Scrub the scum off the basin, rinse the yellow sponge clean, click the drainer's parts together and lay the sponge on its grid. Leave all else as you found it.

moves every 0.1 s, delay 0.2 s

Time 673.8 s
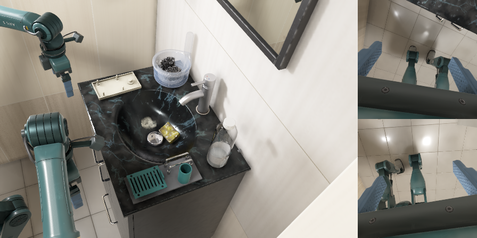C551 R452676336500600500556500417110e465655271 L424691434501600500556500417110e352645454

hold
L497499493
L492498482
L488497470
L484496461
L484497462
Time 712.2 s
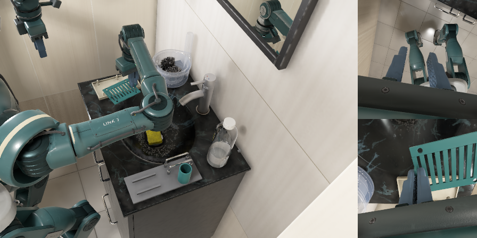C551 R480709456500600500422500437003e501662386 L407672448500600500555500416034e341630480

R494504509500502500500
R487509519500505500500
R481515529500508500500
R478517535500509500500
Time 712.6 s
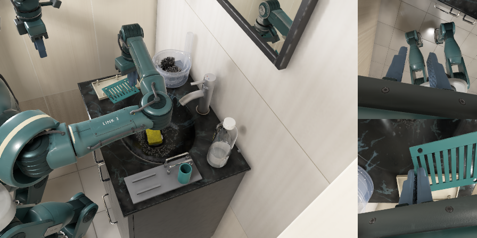C551 R478710459500600500421500438003e500662387 L407671448500600501555500416034e341630480

R476518536501509500500
R477519534501509500500
R483519525501507500500
R490517515501504500500
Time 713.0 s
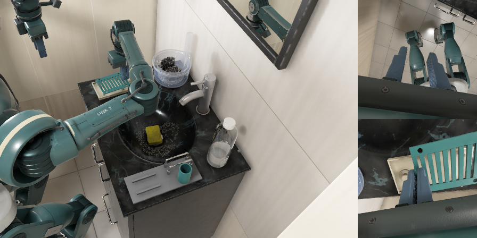C551 R469717474500600500414500450003e491665401 L407672448500600501555500416034e341630480

R497510506
hold
R500500500
hold
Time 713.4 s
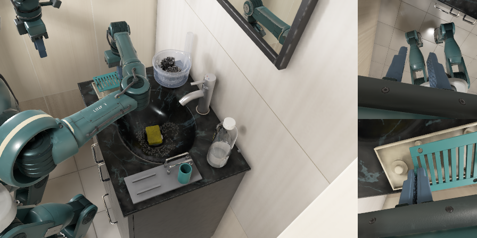C551 R466723480500600500411500454003e485668408 L407672448500600501555500416034e341630480

hold
hold
R501503499
R502506499
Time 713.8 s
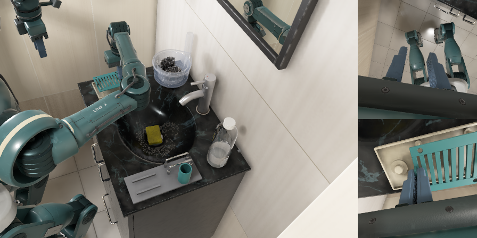C551 R466723480500600501411500454003e485668407 L407672448500600500555500416034e341630480

R502505500
hold
hold
hold
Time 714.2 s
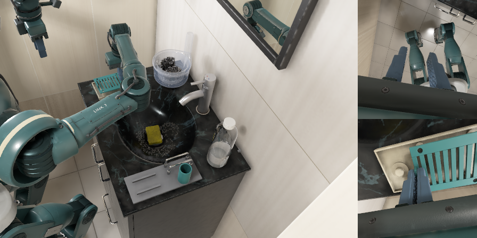C551 R467725480500600500411500454003e485669407 L407672448500600500555500416034e341630480

hold
hold
hold
hold
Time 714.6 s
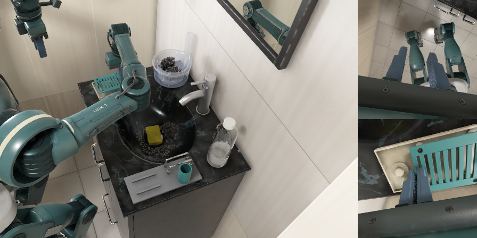C551 R466725480500600500411500454003e485669407 L407672448500600500555500416034e341630480

R500502500
R500505500
hold
hold
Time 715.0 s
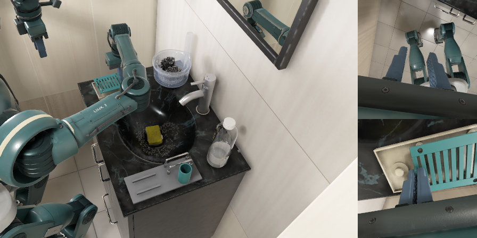C551 R466725480500600501411500454003e485669407 L407672448500600500555500416034e341630480

R500500500
hold
hold
R500504500
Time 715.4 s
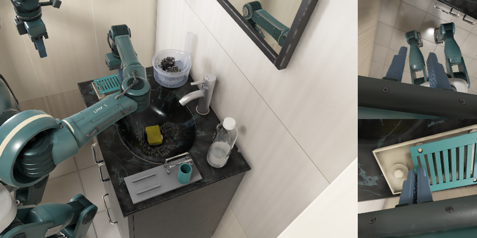C551 R466726480500600501411500454003e485670407 L407672448500600500555500416034e341630480

R500507500
R500509500
R500508500
hold
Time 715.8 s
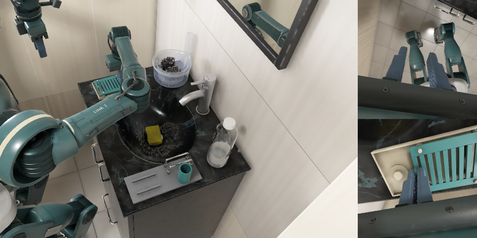C551 R467728480500600500411500454003e485670407 L407672448500600500555500416034e341630480

hold
hold
R500500500500500500514
R500500500500500500513
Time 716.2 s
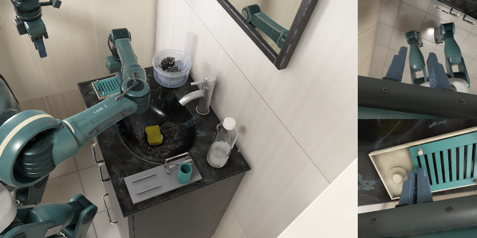C551 R467730480500600500411500454003e485671407 L407672448500600500555500416034e341630480

hold
hold
R500493500
R500480500
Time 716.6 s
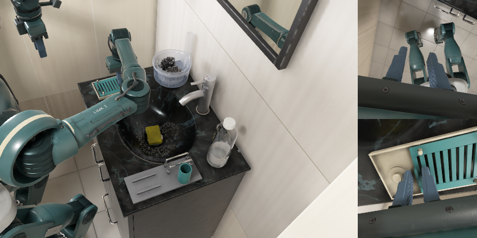C551 R467730480500600500411500454016e485671407 L407672448500600500555500416034e341630480

R500467500
R501458499
R508461489499500499540
R518473474499501500500
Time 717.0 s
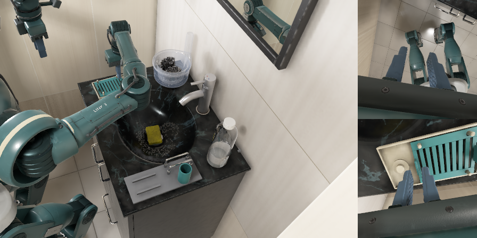C551 R466719480500600501411500454016e485668407 L407672448500600500555500416034e341630480

R525487462
R528496457
R529499455
R530500454500501500500
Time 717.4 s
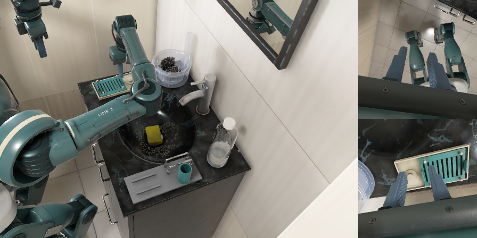C551 R474709467500600500411500455040e493662398 L407672448500600500555500416034e341630480

R530501454
R530501455499501500500
R530501455
R529500455
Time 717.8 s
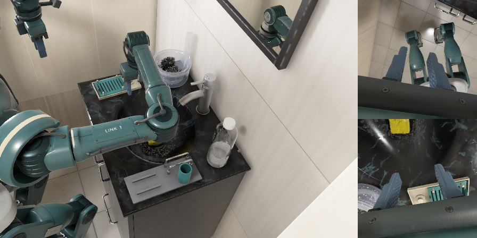C551 R485709447500600501410501456056e505663378 L407672448500600500555500416034e341630480

R529500455499501500500
R529500455
R530500455
R530500455500501500500
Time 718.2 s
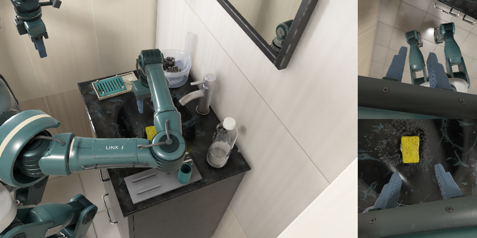C551 R497709426500600500410500457056e509664356 L407672448500600500555500416034e341630480

R529500455
R529500455
R529500455499501500500
R530500455
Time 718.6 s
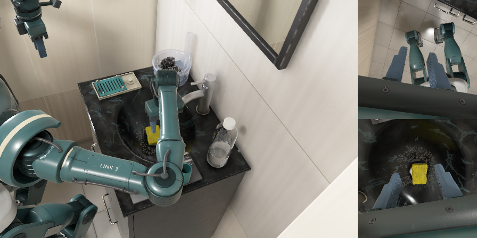C551 R509709406500600501409501458056e508664334 L407672448500600500555500416034e341630480

R530500455
R530500455
R525501461499501500500
R518504472
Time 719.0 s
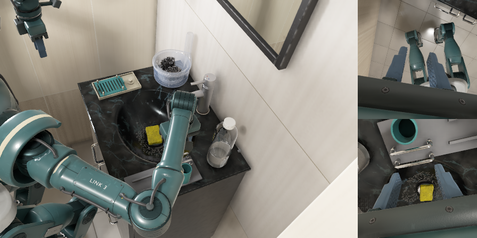C551 R520709385500600501409500458056e501664316 L407672448500600500555500416034e341630480

R511505484
R505503493
hold
hold
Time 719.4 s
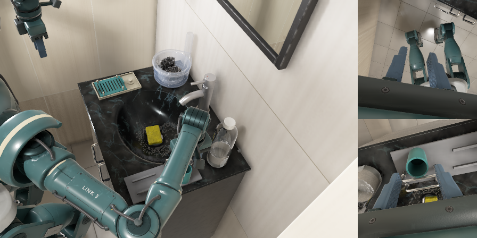C551 R527711374500600500409500459056e496663307 L407672448500600500555500416034e341630480

hold
R499508501
R499516501
R500518501
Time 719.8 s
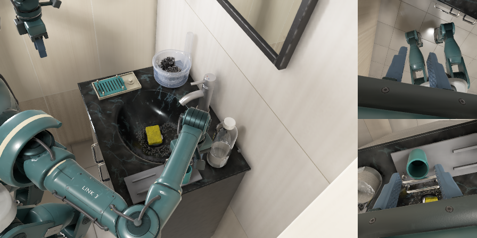C551 R527711374500600500409500459056e496663307 L407672448500600500555500416034e341630480

R500517500
R500516500
R500514500
R500508500
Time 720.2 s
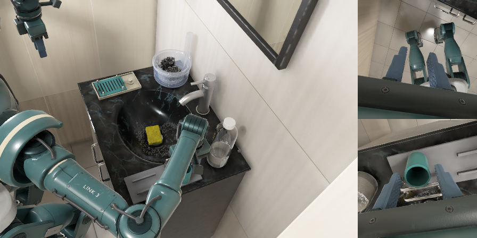C551 R527719375500600499409500459056e496663307 L407672448500600500555500416034e341630480

hold
R500500500
hold
R500500500501500500460
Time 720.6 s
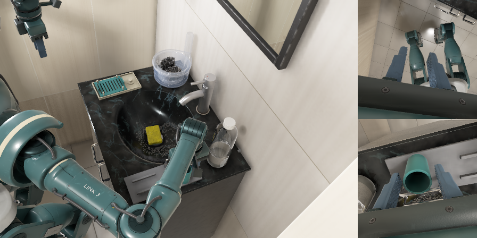C551 R527722375500600500409500459056e496663307 L407672448500600500555500416034e341630480

R500500500501500500460
R500500500500500500460
R500500500500500500460
R500500500500500500490
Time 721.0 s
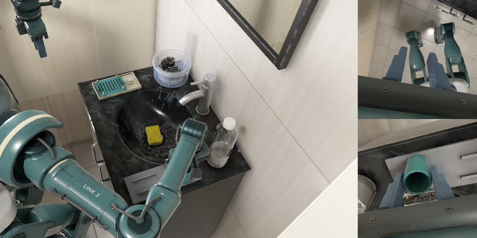C551 R527722375500600500409500459038e496663307 L407672448500600500555500416034e341630480

R500500500500500500490
R500498500500500500490
R500487500
R499474501
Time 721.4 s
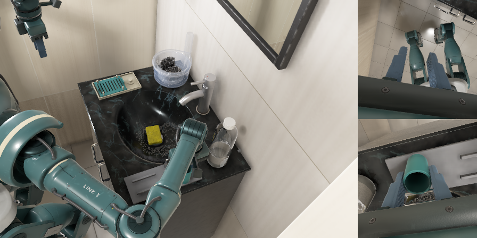C551 R527722375500600500409500459038e496663307 L407672448500600500555500416034e341630480

R497464505
R494462511499500500500
R487474525
R479490539
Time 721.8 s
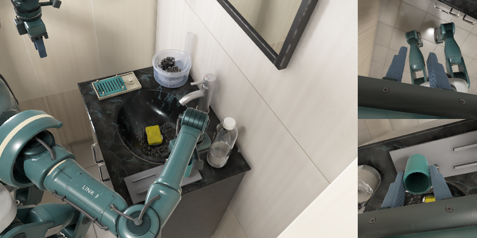C551 R526710376501600501409501459038e496663307 L407671448500600500555500416034e341630480

R475499545500499500500
R474501546e514498538 Le500500500
R474501546
R475499546501499500500
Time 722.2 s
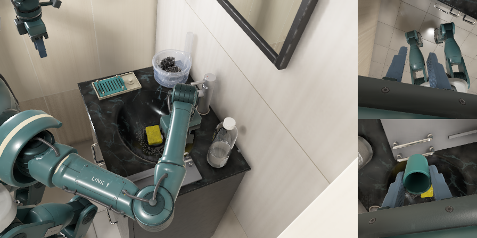C551 R518705393500600500409500458038e503664319 L407672448500600500555500416034e341630480

R474501545
R474500546
R474500546
R475500546500499500500
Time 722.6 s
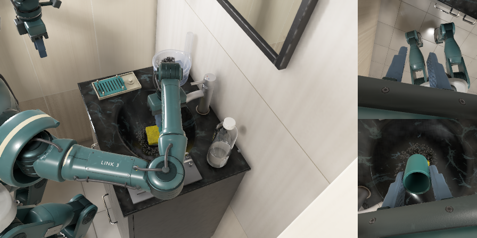C551 R508705413500600500409500458038e508663338 L407672448500600501555500416034e341630480

R475500545
R474500545e492494546
R474500546501499500500e489495545
R475500546
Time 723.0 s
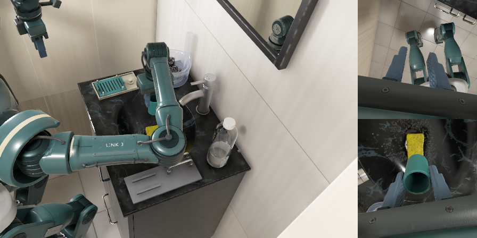C551 R498705434500600499410500457038e509663359 L407672448500600501555500416034e341630480

R475501546
R474500545
R474500545501499500500
R475500546
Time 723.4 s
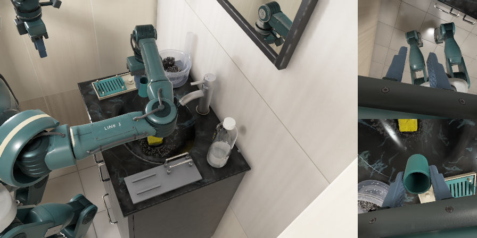C551 R488705455500600500410500456038e504661380 L407672448500600501555500416034e341630480

R475501545500499500500
R476503543
R482512533501499499500
R488522522
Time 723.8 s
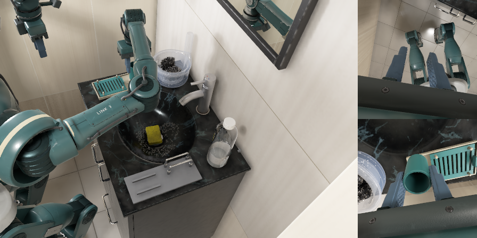C551 R478706475499600499411499455038e492660400 L407672448500600501555500416034e341630480

R495527510
R499524503
R500514500
hold
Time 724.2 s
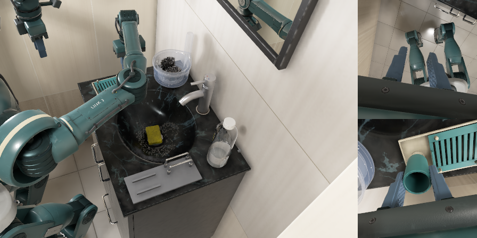C551 R474715484500600500411500455038e482664410 L407672448500600500555500416034e341630480

hold
hold
hold
R501502500
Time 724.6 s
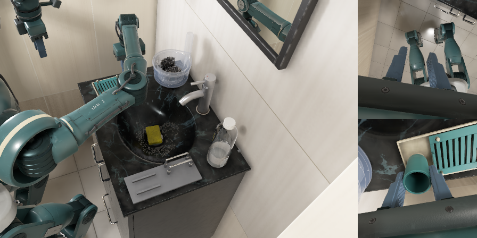C551 R474717484500600500411500455038e483665409 L407672448500600500555500416034e341630480

R501505500
R500507500
R500506500
hold
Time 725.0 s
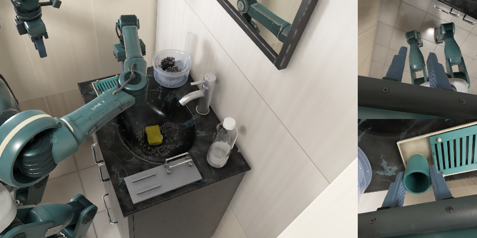C551 R474718484500600500411500455038e483666409 L407672448500600500555500416034e341630480

R500502500
hold
hold
R500504500
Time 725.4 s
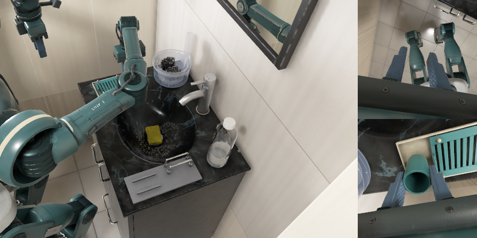C551 R474719484500600500411500455038e483667409 L407671448500600500555500416034e341630480

R500508500
R500510500
R500511500
R500510500
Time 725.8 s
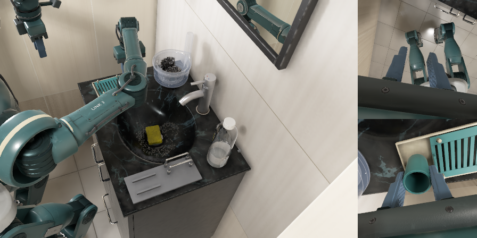C551 R474720484501600500411501455038e483667409 L407671448500600501555500416034e341630480

hold
hold
hold
R500504500
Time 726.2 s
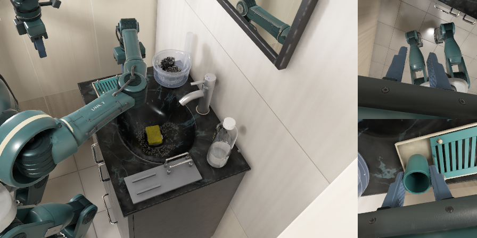C551 R474721484500600500411501455038e483668409 L407671448500600501555500416034e341630480

R500501500
R500498500
R500496500
R500495500
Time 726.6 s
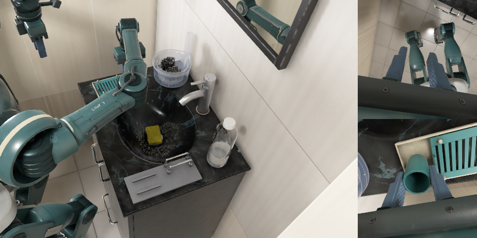C551 R474721484500600500411500455038e483668409 L407672448500600500555500416034e341630480

hold
hold
hold
R500503500
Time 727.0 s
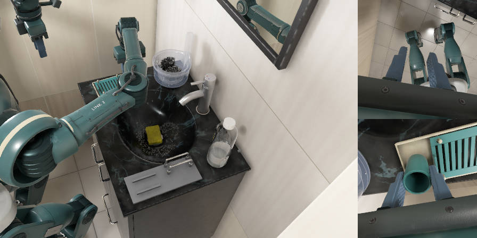C551 R474720483501600500411501455038e483667409 L407671448500600500555500416034e341630480

R500507500500500501516
hold
hold
R500501500
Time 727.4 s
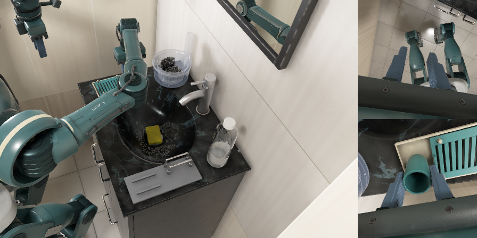C551 R474722484500600500411500455044e483668409 L407671448500600501555500416034e341630480

R500498500
R500486500
R501473499500499500500
R505466491500496500500
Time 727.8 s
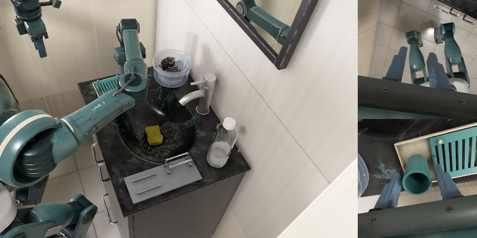C551 R474721484500600500411500455054e483668409 L407672448500600500555500416034e341630480

R510467480500492500464
R517479469500487500500
R522493461500482500500
R523500457499481500500
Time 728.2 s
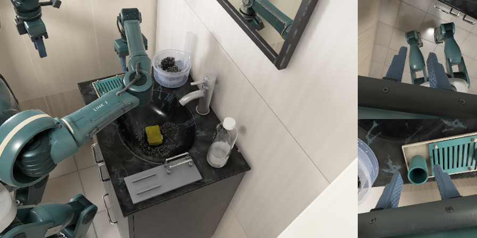C551 R476707478500600501415500447047e487662406 L407672448500600500555500416034e341630480

R523501456499481500500
R523501456499481500500
R523501456499481501500
R523500456499481501500
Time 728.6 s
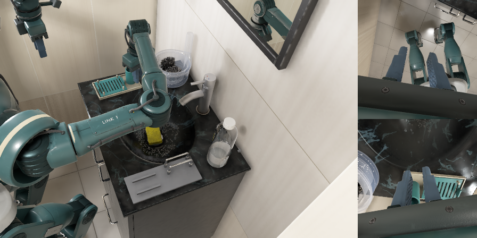C551 R485707459501600501434501425018e500662388 L407672448500600500555500416034e341630480

R523500457499480500500
R523500457499481500500
R523500457500481500500
R523500457500481501500
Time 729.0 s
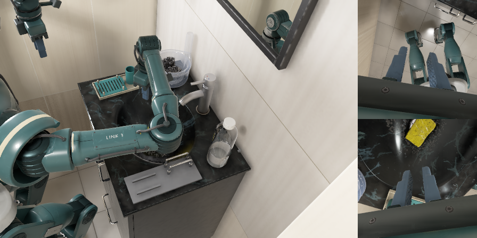C551 R494707439501600500458501409018e507663369 L407672448500600500555500416034e341630480

R523500457499481501500
R523501457499481500500
R523500457499481500500
R523500457499481500500
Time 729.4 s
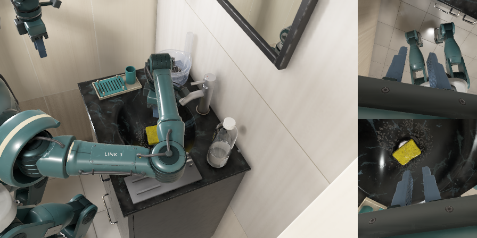C551 R503707420500600501486501401018e510664349 L407672448500600500555500416034e341630480

R523500457500481500500
R523500457500481500500
R522501457499481500500
R522505458499481500500
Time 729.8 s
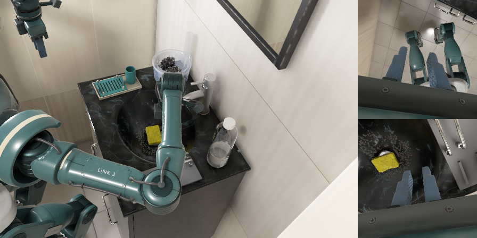C551 R512707400500600501514501401018e506664329 L407672448500600500555500416034e341630480

R520510461500483500500
R513519475500489500500
R505524491
R501517499
